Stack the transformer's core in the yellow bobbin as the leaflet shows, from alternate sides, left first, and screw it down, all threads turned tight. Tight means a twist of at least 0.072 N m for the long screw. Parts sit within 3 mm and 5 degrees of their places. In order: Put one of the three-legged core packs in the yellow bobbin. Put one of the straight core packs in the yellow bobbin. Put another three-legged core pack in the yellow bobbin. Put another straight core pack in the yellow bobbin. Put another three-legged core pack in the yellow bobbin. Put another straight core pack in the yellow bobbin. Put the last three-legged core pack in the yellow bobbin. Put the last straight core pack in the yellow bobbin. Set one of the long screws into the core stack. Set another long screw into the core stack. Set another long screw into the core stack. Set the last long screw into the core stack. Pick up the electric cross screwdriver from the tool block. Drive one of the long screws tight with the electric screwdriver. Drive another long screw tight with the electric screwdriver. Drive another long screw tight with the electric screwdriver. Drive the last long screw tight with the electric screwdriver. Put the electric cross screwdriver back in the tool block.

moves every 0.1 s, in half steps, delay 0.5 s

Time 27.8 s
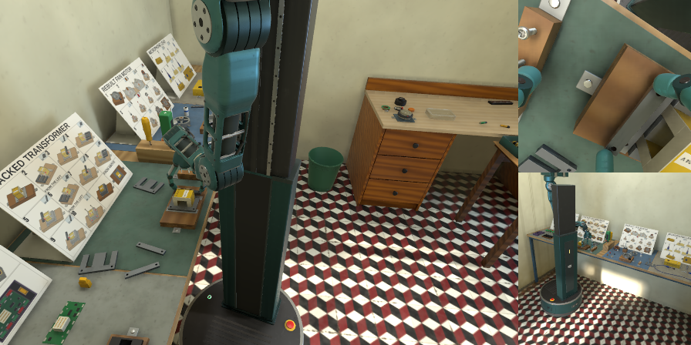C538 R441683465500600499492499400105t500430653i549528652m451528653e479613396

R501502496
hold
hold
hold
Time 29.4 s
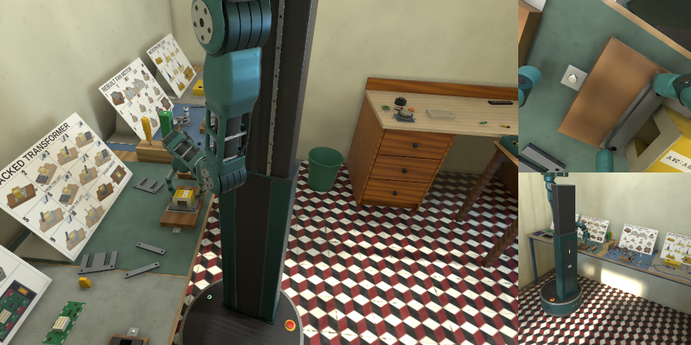C538 R441684461500600499492499400105t500430653i549528653m451528653e480614394

R475442401499490498500t500504500
R454458394499488498500
R434478396498488501500
R423494401498488501500
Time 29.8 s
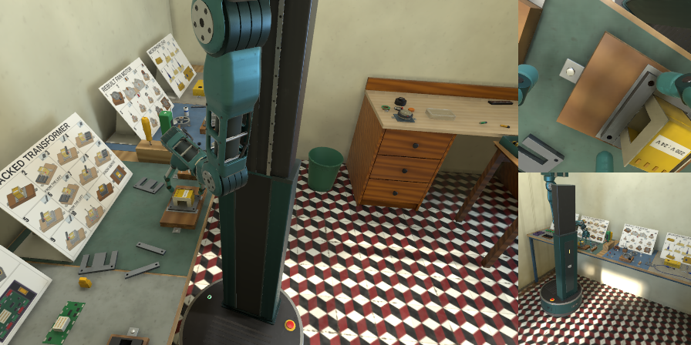C538 R441679459500600500493500400112t500427653i552530653m448530653e482614391

R417500403498486501500
R416502401498486501500
R416502399498486501500
R416502401498486501500
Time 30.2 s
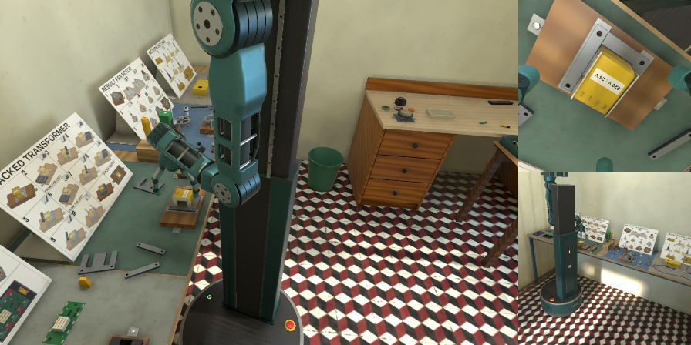C538 R436667440501600501499501400123t500430653i560535653m440534653e489614384

R412508406498486501500t500501500
R408516416496488501500
R404532438498490501500
R403546458498492501500
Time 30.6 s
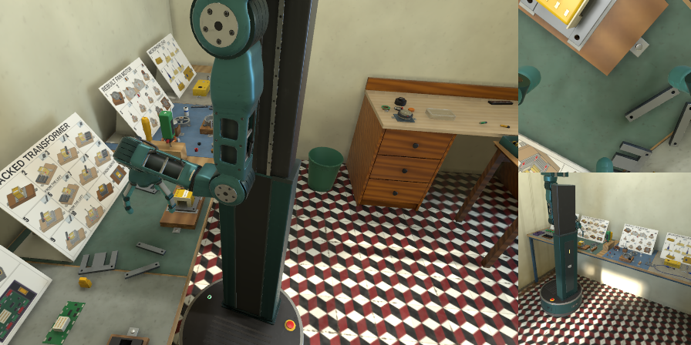C538 R419666420500600501508501400122t500430653i560535653m440535653e485614386

R425550477499494502500
R453544488499496502500
R480528495
hold
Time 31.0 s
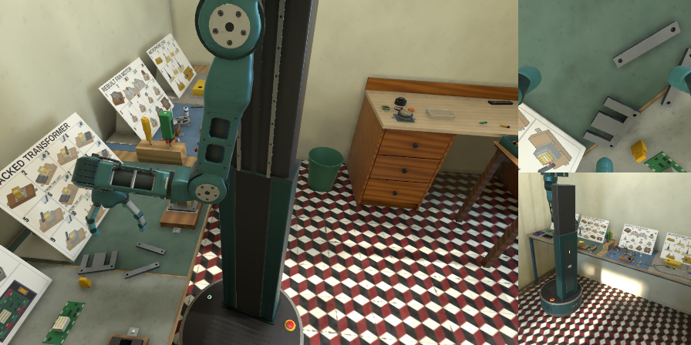C538 R402668400500600501518501402122t500431653i560535653m440535653e471613385

R500500500
hold
R500504500
R502526499500504500500
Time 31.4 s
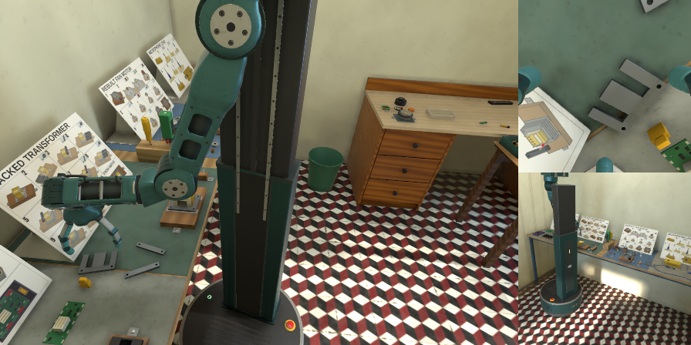C538 R386678394501600500522500403122t500431653i560535653m440535653e455608383

R506550498500506500500
R503554497
R501544498
R502526499
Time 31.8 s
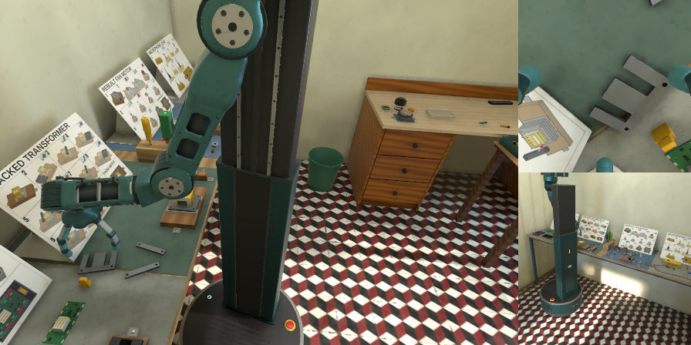C538 R385679394500600500523500403122t500431653i560535653m440535653e454608383

hold
hold
hold
Ri486492501m514492501
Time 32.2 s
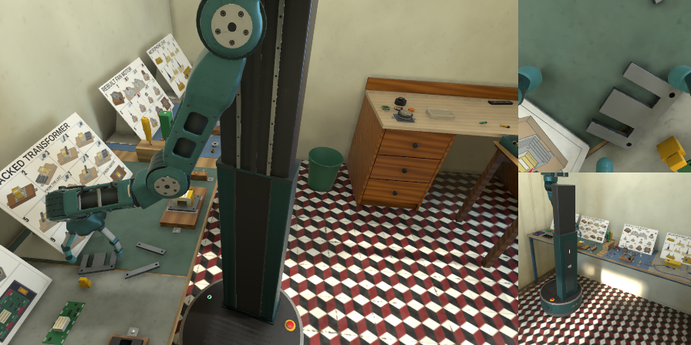C538 R386687393500600500520500402122t500431653i560535653m440535653e451607382

hold
Ri487493500m512493500
Ri489494499m512493499
Ri486492499m513492499
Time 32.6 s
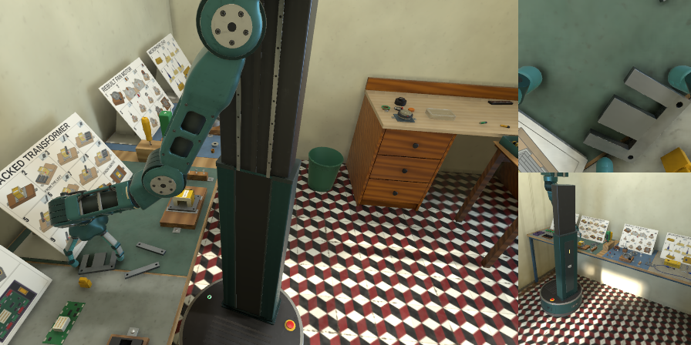C538 R386690393500600500520500402122t500431653i560535653m440535653e450606382

Ri484491499m515491499
Ri483490498m517490498
hold
hold
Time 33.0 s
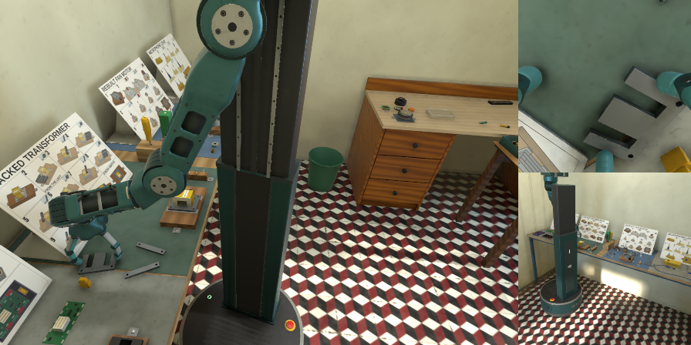C538 R386690393500600500520500402106t500431653i550529653m450529653e450606382

R502494499
R504484501500504500500
R511474503500516500500
R522470506500530500500
R531472508500548500500
R534474509500564500500
R532478510500572500500
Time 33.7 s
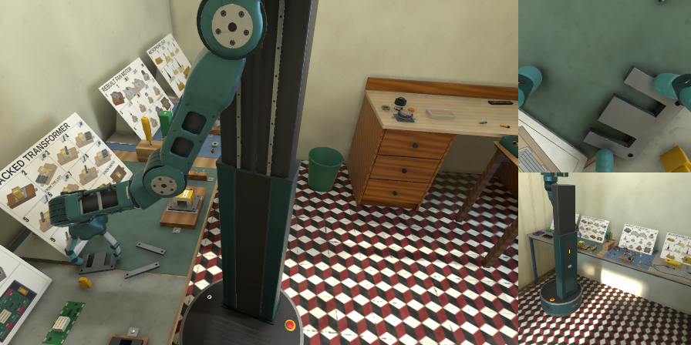C538 R386690393500600500520500402105t500431653i549528653m451528653e450606382

R530482510500574500500
R529484508498576501500
R529482508497574503500
R529484508493566519500
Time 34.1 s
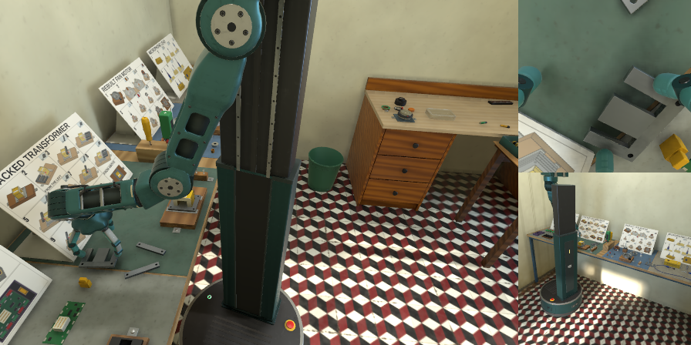C538 R390685394499600500499500400105t500431653i549528653m451528653e454608383

R531486508491558534500
R533486505488558541500
R529486507487562537500
R524488506486566531500
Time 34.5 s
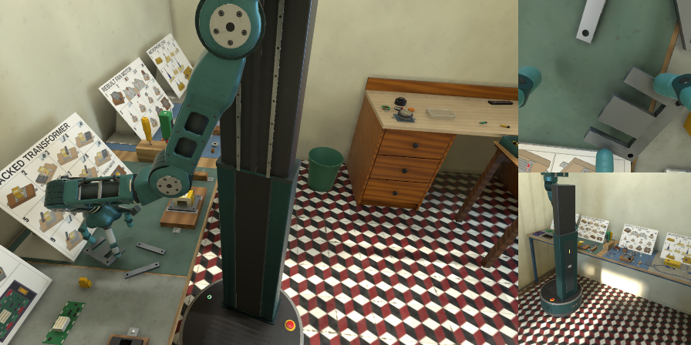C538 R397681396499600501448500414105t500431653i549528653m451528653e453607384

R522488504484568525500
R520488505483570519500
R520490505481570516500
R520490505480570512500
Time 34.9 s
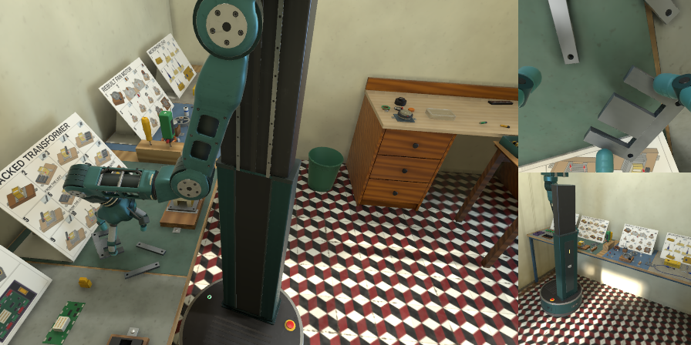C538 R402678398478598499418481446104t500431653i549528653m451528653e466612386

R522488504479572508500
R520488505478572504500
R520488505477570500500
R519486507477570498500
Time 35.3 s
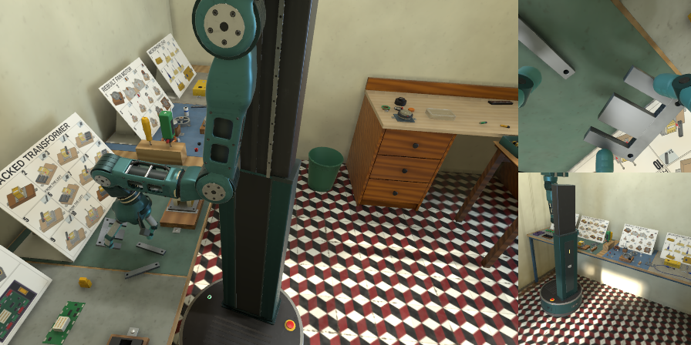C538 R407675399461592505408461494105t500431653i549528653m451528653e479614387

R521486507476570494500
R522486506475570492500
R525486508474568489500
R527484509475568486500
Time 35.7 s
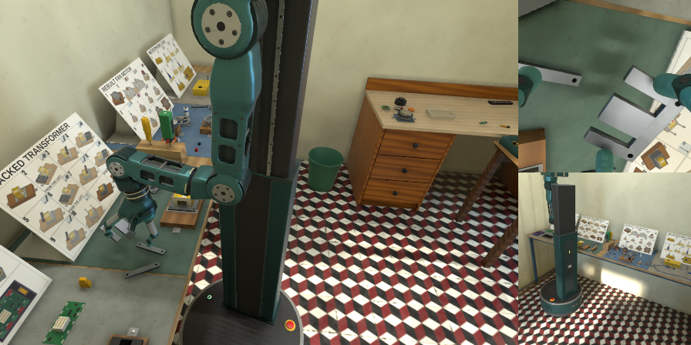C538 R411673400460591512421459546105t500431653i549528653m451528653e484614386

R528480511477566484500
R532480510479566483500
R534478511481562483500
R534480509486552485500
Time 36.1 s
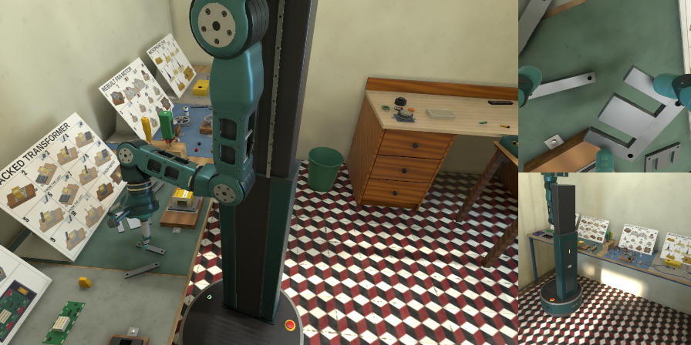C538 R415671401471595514454473585105t500431653i549528653m451528653e486614386

R527482509491538490500
R518490505496520495500
hold
hold
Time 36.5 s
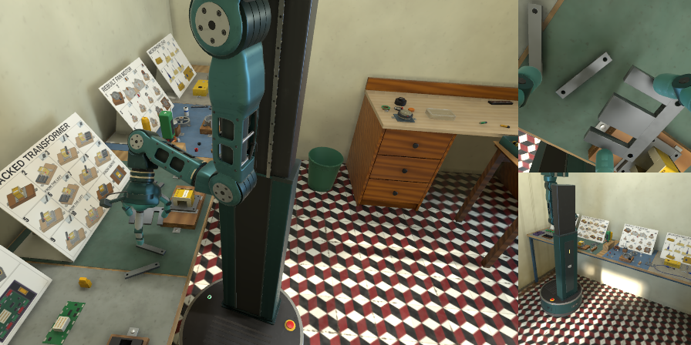C538 R422667403488599507498493600105t500431653i549528653m451528653e487614386

hold
R500498500502500499500 B496500505
R500498500 B483500518
B467499536
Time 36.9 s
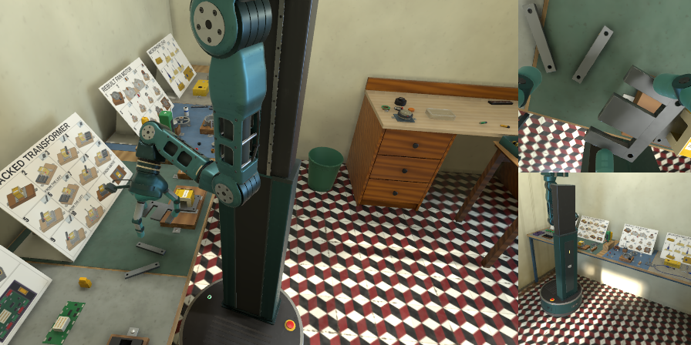C538 R428664405497600501526500596105t500431653i549528653m451528653e488614384

B456498549
B453498552
R502498508 B460498544
B474499528
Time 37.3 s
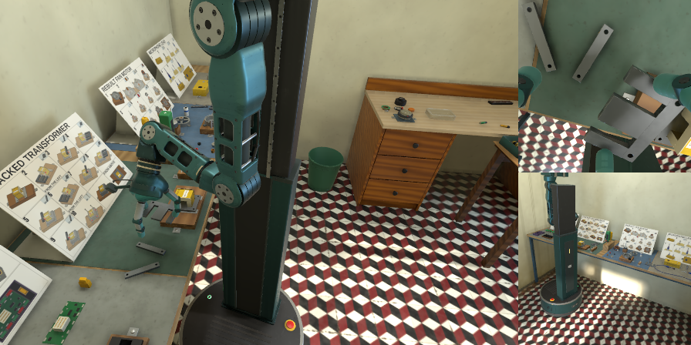C538 R428664405497600501526500596105t500431653i549528653m451528653e489614385

B487500509
B486500498
B473500496
B457500496
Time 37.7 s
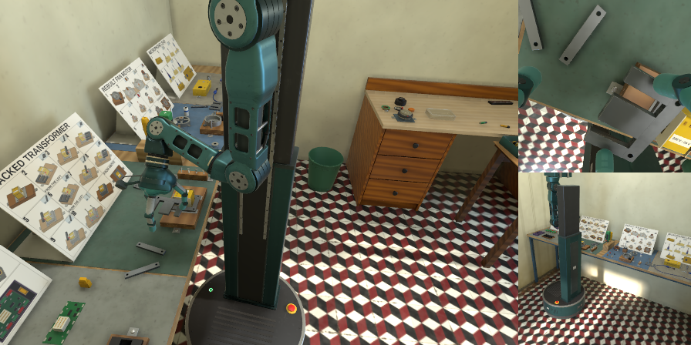C538 R433664413497600501514499599105t500431653i549528653m451528653e495614400

B446500495
B442500495
B445500495
B454500495
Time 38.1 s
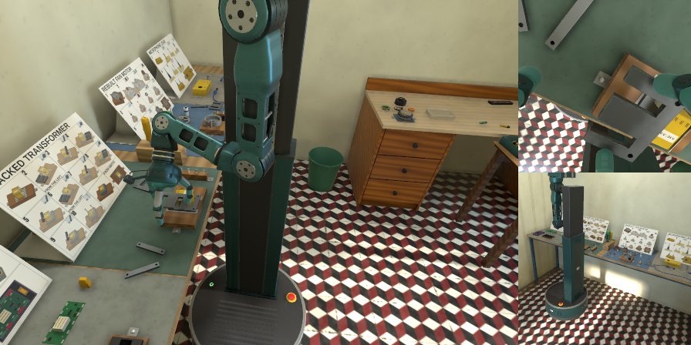C538 R434664417497600501510499600105t500431653i549528653m451528653e498614408

B468500497
B484500498
hold
hold
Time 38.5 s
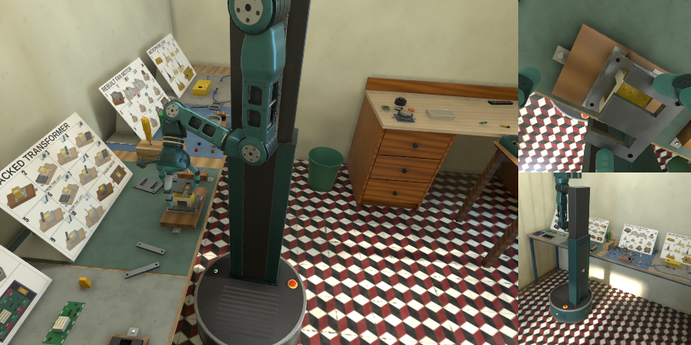C538 R438664440497600501511500599105t500431653i549528653m451528653e501614428

hold
hold
hold
R502518499499498498500
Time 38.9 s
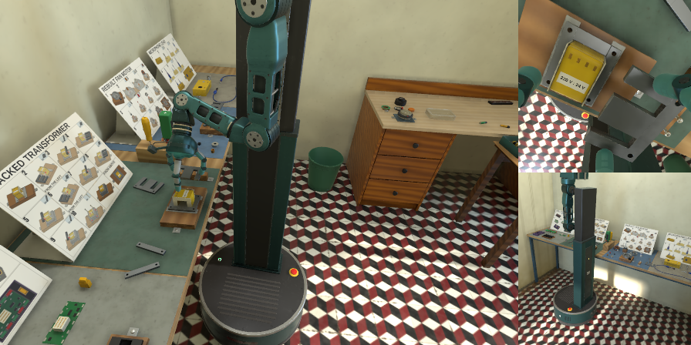C538 R440664454497600501512500599105t500431653i549528653m451528653e503614443

R500540494499496496500
R498556492499496496500
R498562492499496498500
R499554496
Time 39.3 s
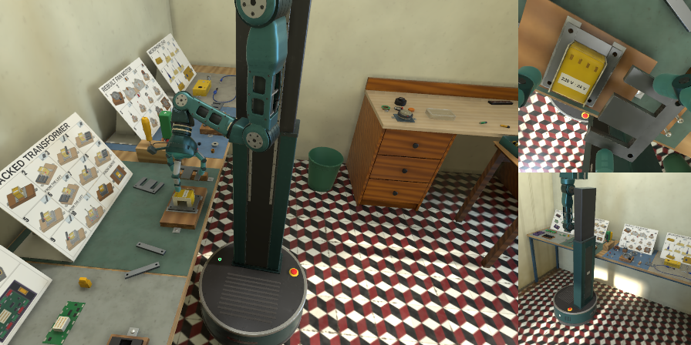C538 R440664453497600501512499599105t500431653i549528653m451528653e503614443

R499540498
R500520500500500500500
hold
hold
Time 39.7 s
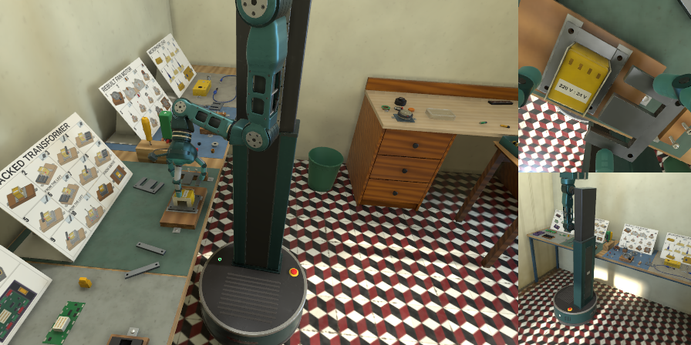C538 R440671453499600500510500600105t500431653i549528653m451528653e502614443

R502500499498500501500
R501502498494500500500
R501502496
R498500494
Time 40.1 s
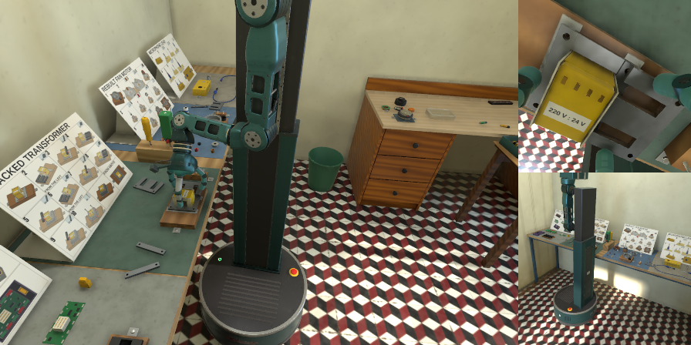C538 R440681452499600499508501600105t500431653i549528653m451528653e502614443

R500500492
R499498490
R500498492
hold
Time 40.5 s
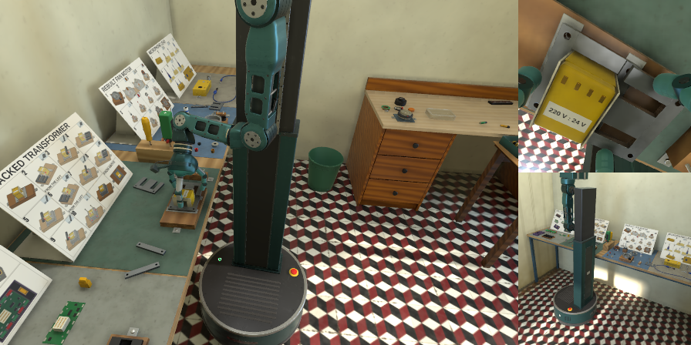C538 R440681452500600497508503600105t500431653i549528653m451528653e501614443

hold
hold
R500498484
R497498468
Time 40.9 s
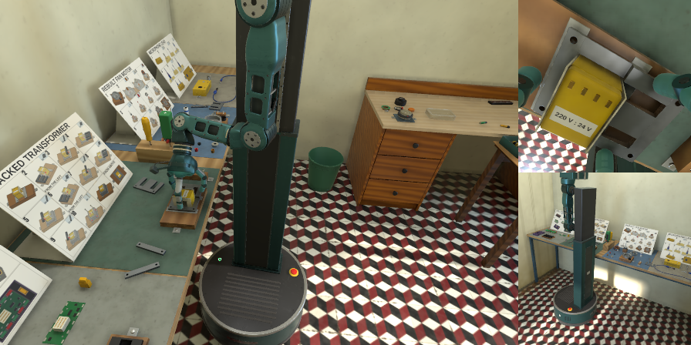C538 R440681450500600496508504600105t500431653i549528653m451528653e501614443

R496498457
R498498457
R498498463
R499500473
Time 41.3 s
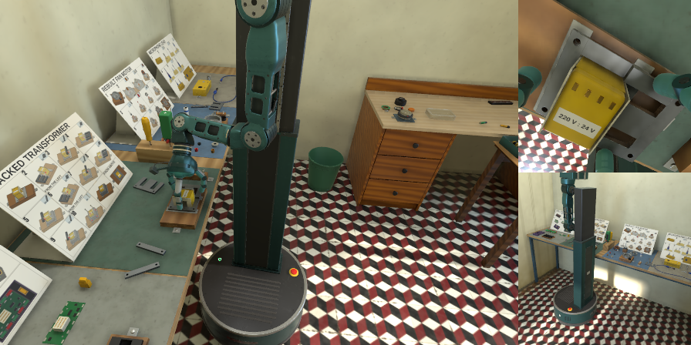C538 R440681449500600496508504600105t500431653i549528653m451528653e502614443

R500500485
hold
hold
R499500498498500501500i496497500m504498500
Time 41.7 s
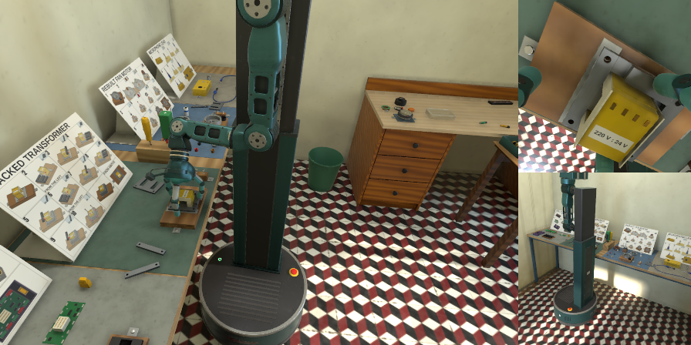C538 R439681440500600497508503600105t500431653i549528653m451528653e504614443

Ri498499500m501499500
Rt500499500i501500500m499500500
R500494500t500498500i501501500m499501500
R498474494t500497500i502501500m498501500
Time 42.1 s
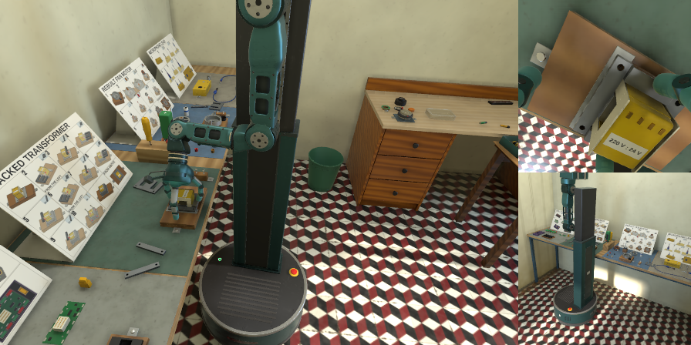C538 R439681438500600496508504600105t500431653i549528653m451528653e504614443

R494454485t500497500i508504500m493504500
R481446455502504499500t500497500i510506500m490506500
R469450426502510499500t500501500
R458468402502514499500t500503499m495503499
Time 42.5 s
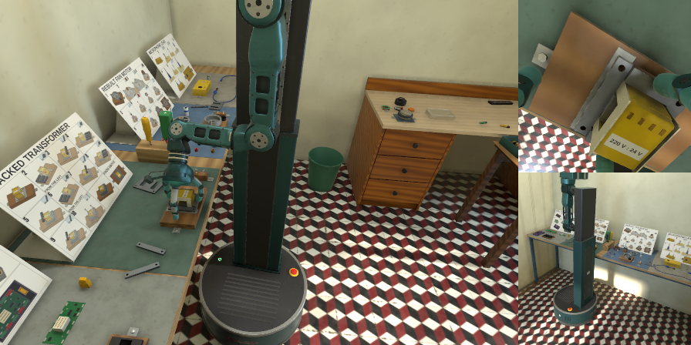C538 R439681438499600496508504600105t500430653i549528653m451528653e504614443

R453488391502516499500
R449498385500518500500t500502500
R449502385500518500500
R455516392500516500500
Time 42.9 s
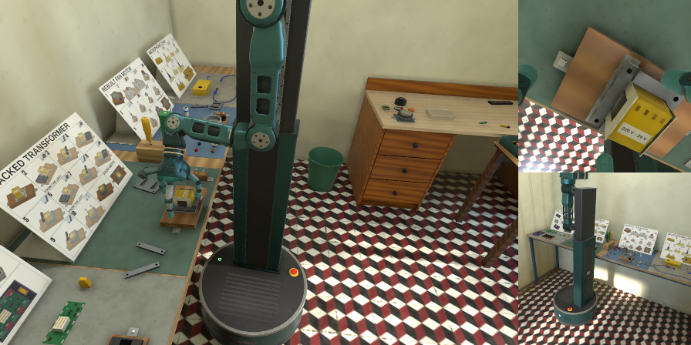C538 R436672432500600497510503599120t500427653i557533653m443533653e504614443

R461530403500512500500
R470542431501508502500
R482544459499504502500
R493530483
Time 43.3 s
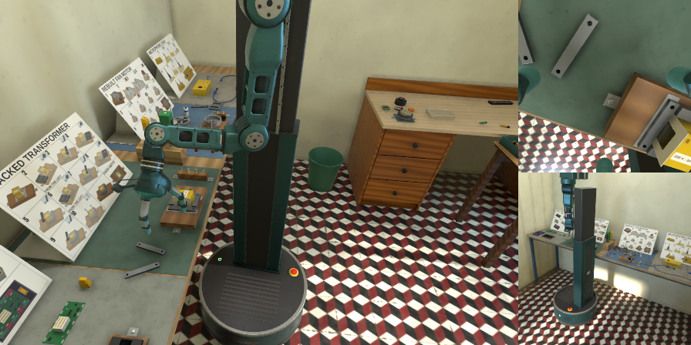C538 R427669409500600499522501598122t500430652i559534653m440535653e496614443

R497510497
hold
hold
Rt500511500
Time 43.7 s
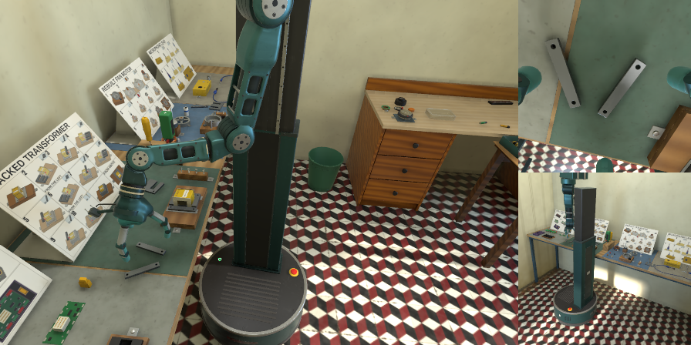C538 R420676392500600501529499596122t500431653i559534653m440535652e485612437

R500502500t500526502
Rt500522502
Rt500519502
Rt500519500
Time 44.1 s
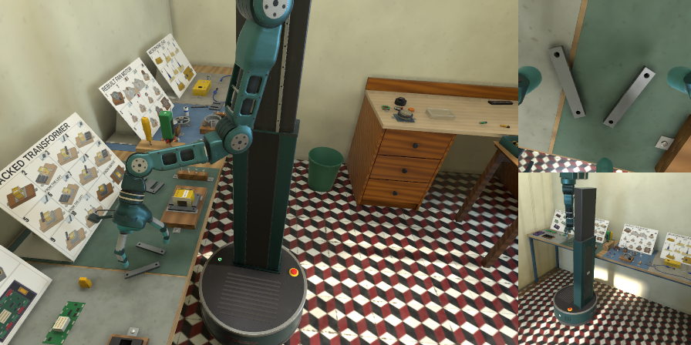C538 R419678391500600499530501596122t500431653i559534653m440535652e484612436

Rt500519499
Rt500519498
Rt500515498
hold
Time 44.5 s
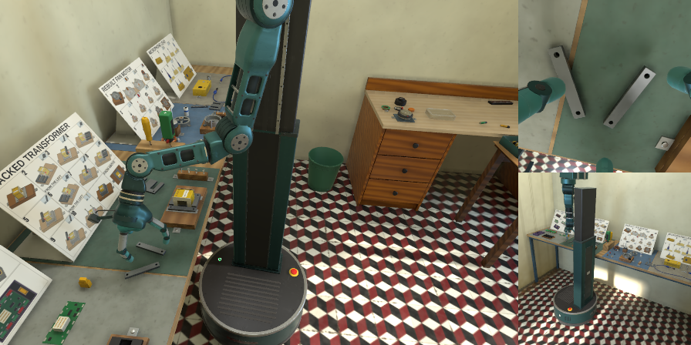C538 R419679391500600499530501596106t500454655i559534653m440535652e484612436

hold
hold
R500516500500502500500
R500534500500504500500
